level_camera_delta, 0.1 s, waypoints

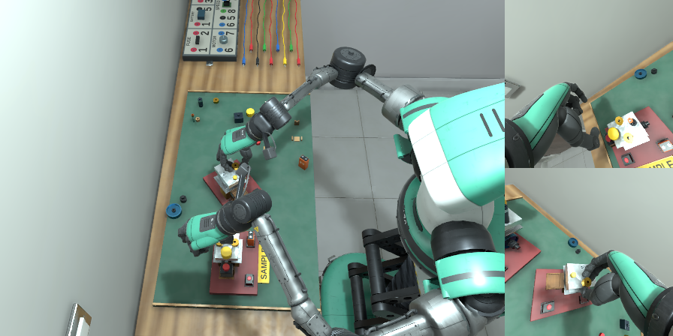R -51 1010 705, 0 100 1, -100 1 -3, 17, tips 13 30 124, 25 62 125, 6 61 125, -10 43 56, -22 41 51. L -109 943 444, 0 100 0, 100 0 -2, 38, tips 15 -10 114, 15 -83 115, 6 -43 74, -10 -41 66, -22 -39 60. Base. Camera 1157, 0 82 57, 100 0 0

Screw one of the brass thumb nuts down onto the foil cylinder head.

R499500501499419500499t500499500i500500500m500499500r500500500l500500500 L499499500500499500501t500499500i500501500m500501498r500500500l500500500 B500501500
